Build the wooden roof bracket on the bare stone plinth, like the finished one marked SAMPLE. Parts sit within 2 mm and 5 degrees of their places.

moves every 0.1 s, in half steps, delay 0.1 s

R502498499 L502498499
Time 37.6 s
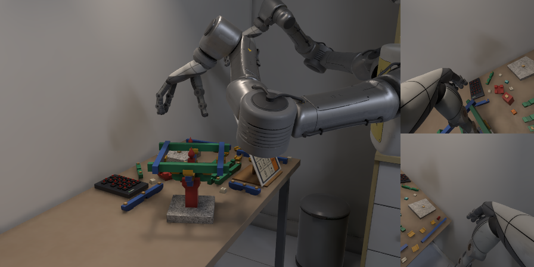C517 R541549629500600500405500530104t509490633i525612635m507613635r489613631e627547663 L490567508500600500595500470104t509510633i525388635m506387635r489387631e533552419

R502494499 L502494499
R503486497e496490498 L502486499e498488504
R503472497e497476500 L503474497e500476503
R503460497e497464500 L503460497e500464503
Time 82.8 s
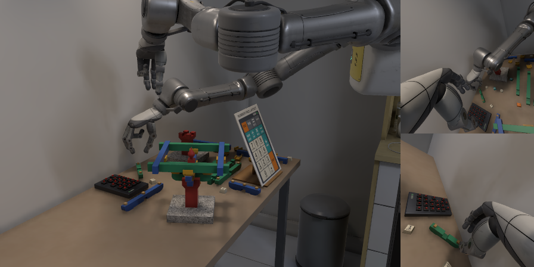C517 R448614556488599496404487474030t515528634i526574636m507573635r489543572e561561598 L470551510500600499540499408067t512491634i526408635m507408635r489457571e523512412

R498528501
hold
R504498502500500503500
hold
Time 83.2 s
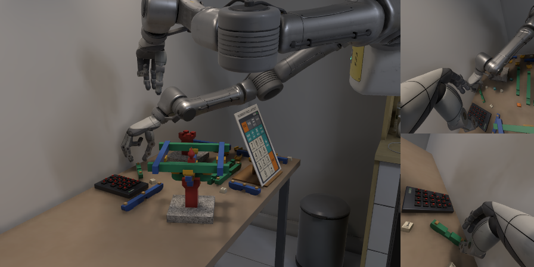C517 R447619556487599497404487475030t515528634i526574636m507573635r489543572e560562593 L470551511500600500540500408067t512491634i526408635m507408635r489457571e523512412

hold
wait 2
L504498505
R504496502
L504498505
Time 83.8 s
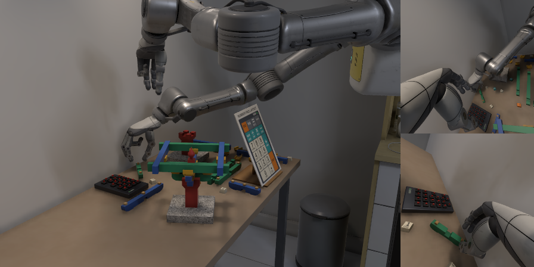C517 R447619556486599497404486475030t515528634i526574636m507573635r489543572e561562593 L470551511500600500540500408067t512491634i526408635m507408635r489457571e523512412

hold
R504498502
hold
R503504503t500502500i500496500m500497500
R503518503t501504500i500494500m500495500
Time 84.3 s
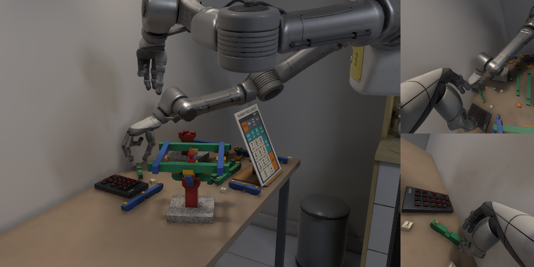C517 R447619556486599497404486475030t515528634i526574636m507573635r489543572e561562593 L470551511500600500540500408067t512491634i526408635m507408635r489457571e523513413

R504528502
R504526502t501503500i500494500m500495500
R504518502t500503501i500494500m500495500
R504508502i500494500m500495500
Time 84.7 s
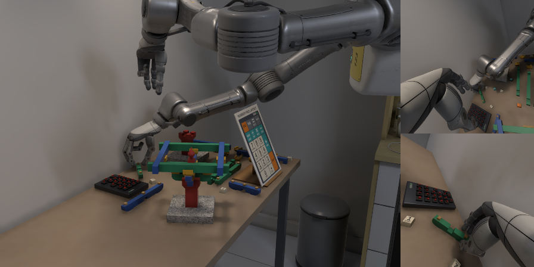C517 R447625557487599497404486475019t516532634i526566636m507567635r489543572e561563591 L470551511500600500540500408067t512491634i526408635m507408635r489457571e523513413

Rt501504500i500494500m500495500
Rt501506500i500494500m500495500
Rt500502499i500499499m500495500
Rt500504499i499497499m500499499
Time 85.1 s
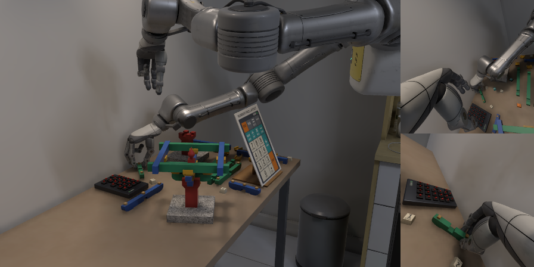C517 R447626557486599497404486475012t516534635i526561636m507562636r489543572e561563591 L470551511500600500540500408067t512491634i526408635m507408635r489457571e523513413

Rt501509497i499494498m500497498r500500498
Rt502515496i498492498m500496497r500500497
Rt502517495i498491497m500494497r500500497
R505484503500498500500t502516495r500500497 L505484506t500497500i500503500m500503500
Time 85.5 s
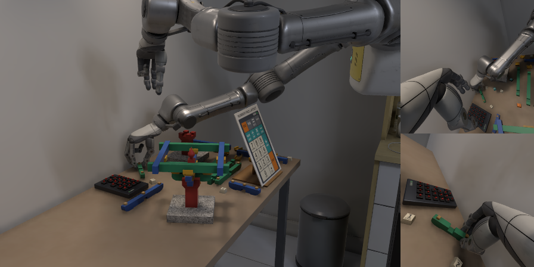C517 R447626557486599497404486475010t516535634i526560636m507561635r489543569e561563591 L470551511500600500540500408067t512491634i526408635m507408635r489457571e523513413

R512454508500492500500t501516495m499493497r500500497e495484538 L509456514500502500500t501494500i500507500m500507500
R521432519500482500500t501516495r500500497 L521452535500508497500t501491500i500510500m500510500
R538428533499470498500t501515495r500500497 L537488563501518494500t502490500i500511500m500511500
R547436544499462498500t501516495r500501497 L545528582500526490500t502490500i500511500m500511500
